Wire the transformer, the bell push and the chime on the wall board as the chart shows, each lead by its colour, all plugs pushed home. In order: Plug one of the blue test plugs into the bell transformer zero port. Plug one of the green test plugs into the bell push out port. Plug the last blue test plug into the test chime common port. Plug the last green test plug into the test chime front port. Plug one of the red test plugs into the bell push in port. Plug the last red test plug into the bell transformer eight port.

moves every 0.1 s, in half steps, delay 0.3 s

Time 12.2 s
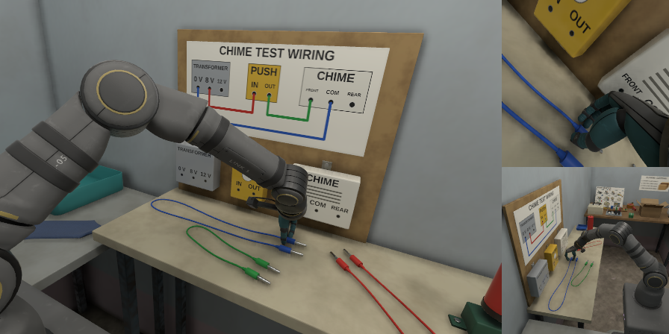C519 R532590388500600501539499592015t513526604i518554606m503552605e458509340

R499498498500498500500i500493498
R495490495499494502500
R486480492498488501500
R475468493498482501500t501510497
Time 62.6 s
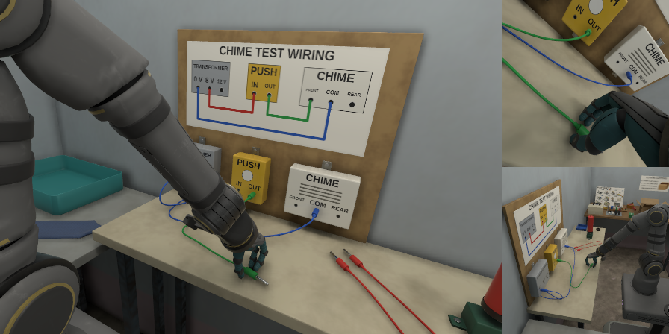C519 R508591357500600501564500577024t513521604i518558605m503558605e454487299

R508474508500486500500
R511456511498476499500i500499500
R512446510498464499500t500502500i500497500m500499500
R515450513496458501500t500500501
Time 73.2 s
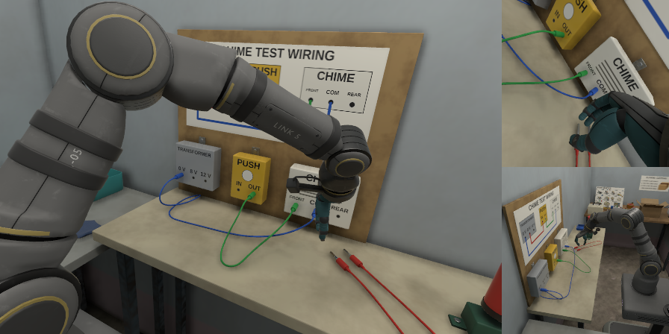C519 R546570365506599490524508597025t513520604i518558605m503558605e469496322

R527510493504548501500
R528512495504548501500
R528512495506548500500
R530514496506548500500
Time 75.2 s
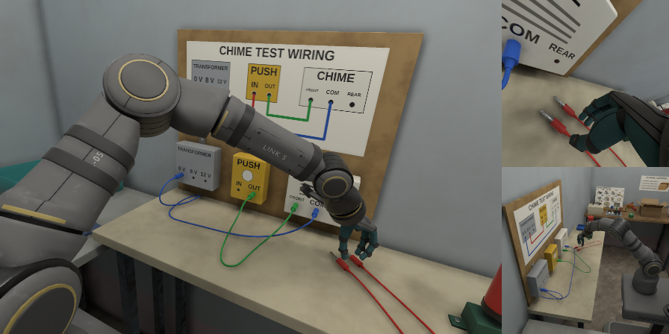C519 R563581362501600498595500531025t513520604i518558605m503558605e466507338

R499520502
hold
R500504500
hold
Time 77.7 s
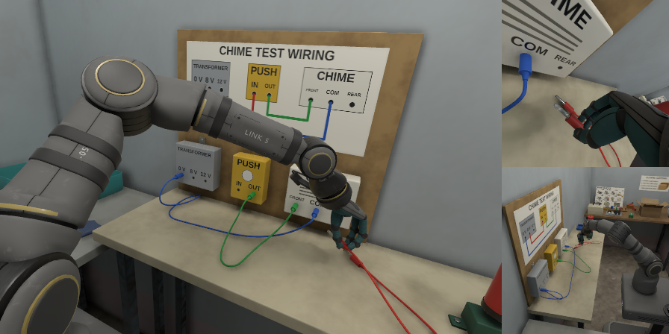C519 R556573363501600494597501522007t512531604i518552605m504550605e458507342

R373482546502542501500
R373490548504542501500
R374496552501540502500
R373500554501540502500e416560502
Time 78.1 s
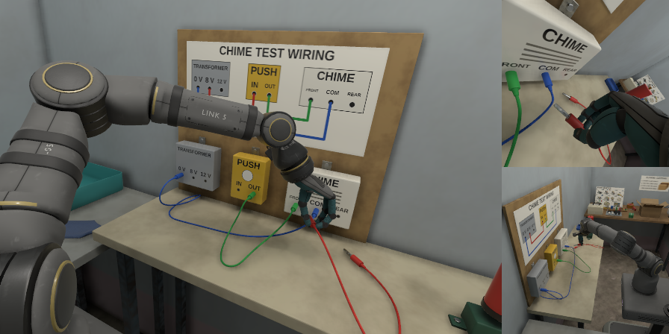C519 R537565368499600496600501500007t512531604i518552605m504550605e439510345

R374504557501538502500e427562501
R376508559504538501500
R383512563504536501500
R395518566502534501500
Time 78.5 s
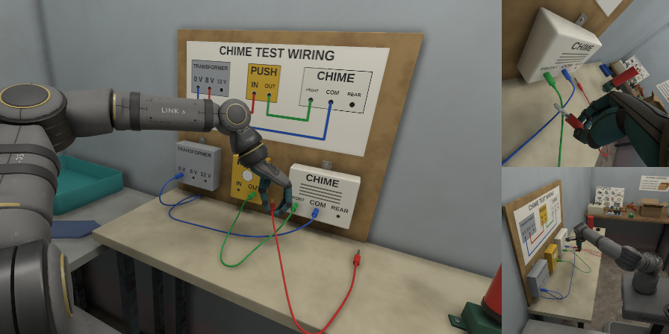C519 R517564376498600498597502477007t512531604i518552605m504550605e423519346

R413524567502528501500
R434530565502522501500
R459532557501516502500
R481532545
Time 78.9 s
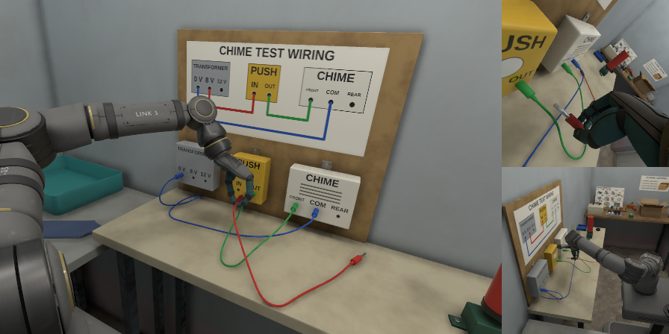C519 R497566387498600501591502458007t512531604i518552605m504550605e414528345

R496526530
hold
R500506506
hold
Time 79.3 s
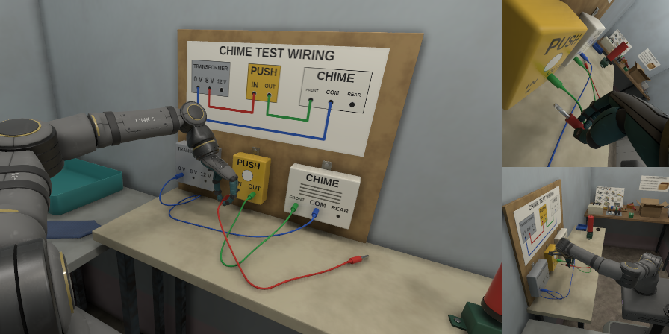C519 R490571396498600501587503450007t512531604i518552605m504550605e414532348

R502500501
hold
hold
hold
hold
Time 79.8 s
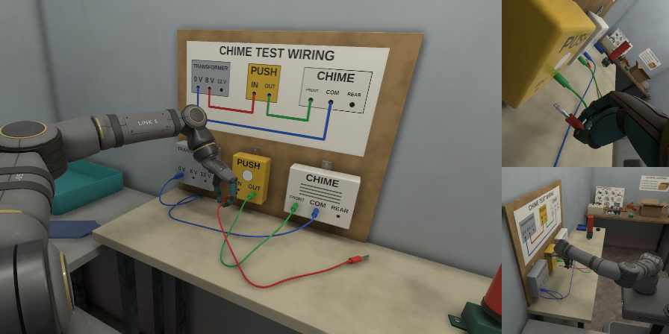C519 R490573397497600501587503450007t512531604i518552605m504550605e416533349

R505498497
hold
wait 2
R502500501
hold
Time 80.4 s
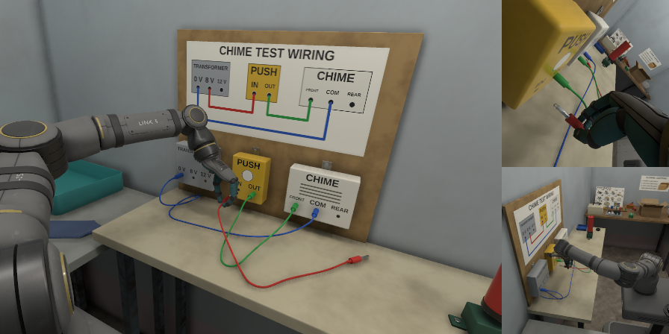C519 R490573397497600501587503450007t512531604i518552605m504550605e416533349

R501500502
R505498514498498499500
R510498525498496501500
R514498533498494501500
R514498531
R513498527500498500500
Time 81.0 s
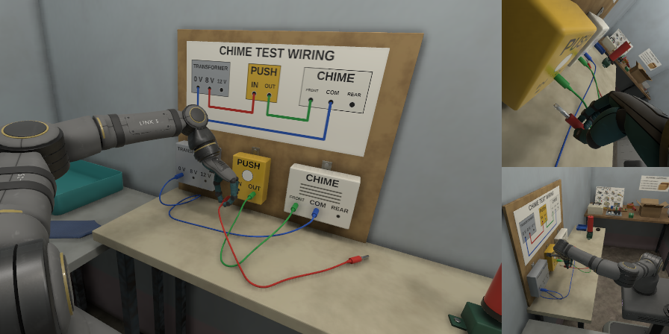C519 R491573398497600501587503450007t512531604i518552605m504550605e416533349

R511498520
R510500517
R508500515
R506498514504500499500
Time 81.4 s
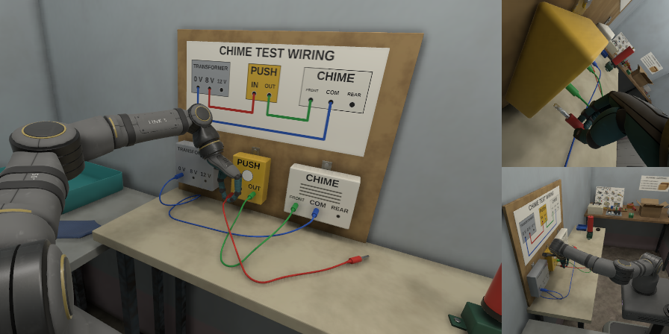C519 R493572403497600500588503452007t512531604i518552605m504550605e421533352

R507498512507500498500e501508502
R507498512514500495500
R508498510516500494500
hold
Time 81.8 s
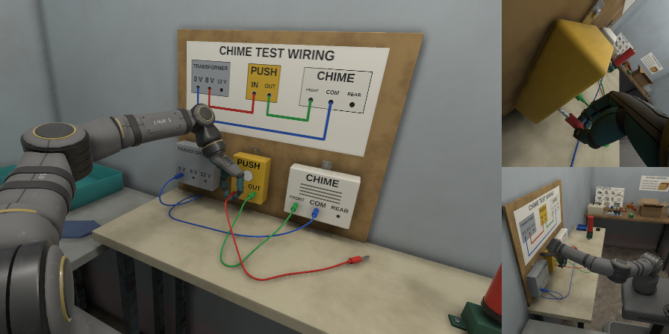C519 R494573406497600501588503452007t512531604i518552605m504550605e424534353

R503498505507500496500
hold
R503500503
hold
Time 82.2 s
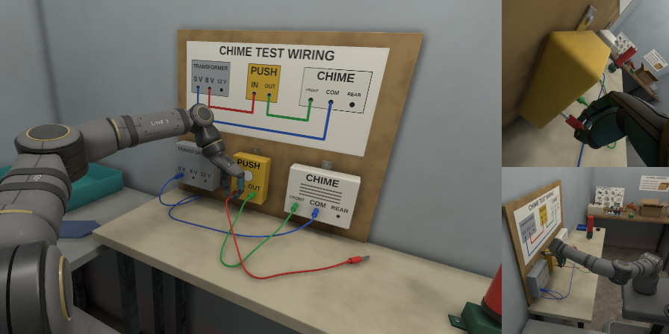C519 R494572407500600508588504452007t511531603i518552605m504550605e422535353

hold
Rt504521491i499484494m500493497
R501500502t507533481i499476488m500488494
Rt508537476i498473486m501486493
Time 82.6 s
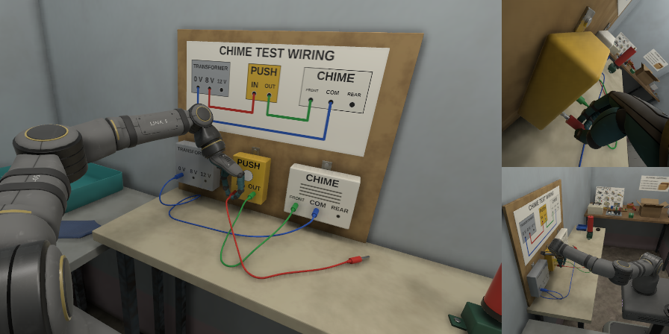C519 R495572407501600508588503452007t511531603i518552605m504550605e422535353

R501500504i499473485
R501502504502500499500
R502502507505498497500t508536476i498472485m499486493
R504502509512498495500
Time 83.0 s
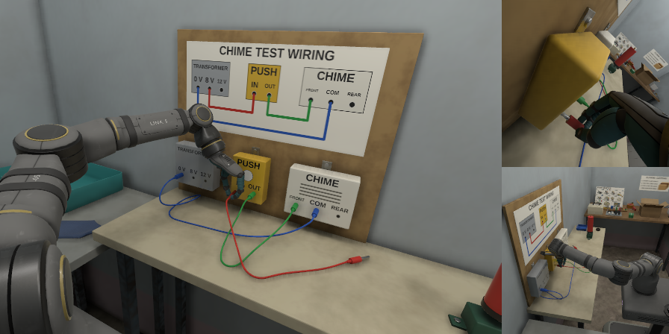C519 R495572407501600508588503452004t511533603i518551605m504549605e422535353

R505502512519498493500
R505504512521500491500
R506504516517500492500t509535478i498473486
R507504521512498495500t508531482i498476488m501487494
